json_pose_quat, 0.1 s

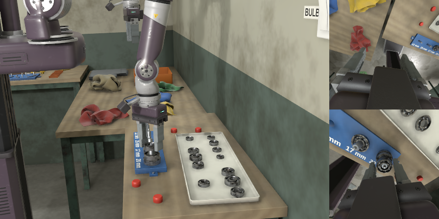R 302 -254 74, 0 0 -100, 58 -81 0, 47. L 361 249 332, 0 0 -100, 0 -100 0, 94. Base. Camera 82 -1241 473, 25 93 -28, 96 -27 -4
{"right": {"position": [0.302, -0.254, 0.074], "rotation": [0.002, 0.952, 0.306, 0.000], "gripper": 0.047}, "left": {"position": [0.361, 0.249, 0.332], "rotation": [0.002, -1.000, 0.000, -0.002], "gripper": 0.094}, "base": [0.000, 0.000, 0.000]}

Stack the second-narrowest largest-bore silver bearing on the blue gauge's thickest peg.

{"right": {"position": [0.302, -0.254, 0.072], "rotation": [0.001, 0.952, 0.307, 0.000], "gripper": 0.056}, "left": {"position": [0.361, 0.249, 0.333]}}
